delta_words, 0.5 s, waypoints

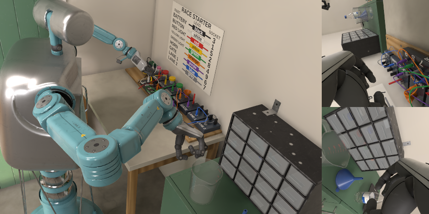R 163 698 707, 14 87 -48, 96 0 29, 12, tips 17 28 107, 17 66 108, 7 43 74. L 34 792 1439, 77 56 31, -37 -1 93, 12, tips 17 -28 106, 17 -66 108, 6 -43 74. Base. Camera 994, 5 58 82, 100 -9 0

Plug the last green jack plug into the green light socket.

R right 0t500500500i500501500m500500500 L left 7 up 9 near 17 tipnear 1 cw 1 open 1t500500500i500500500m500500499 B500500500
